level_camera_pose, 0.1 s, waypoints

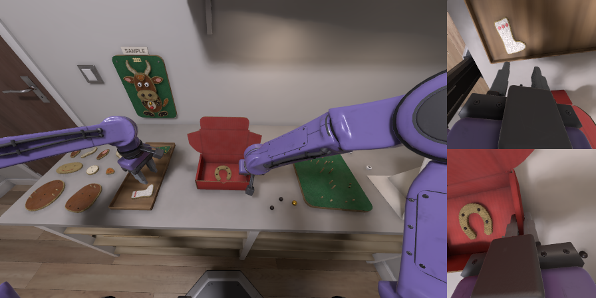R 106 524 383, 1 90 43, 100 0 -3, 13. L -281 461 325, 1 100 0, 34 -1 94, 45. Base. Head 0 45. Camera 563, 0 71 71, 100 0 0
R527631346501590543600500497013 L430615331501600500534499594045 B500500500 E500500

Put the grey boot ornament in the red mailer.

R527632346501590543600500497000 L419619326500600500492500600045 B500500499 E501500
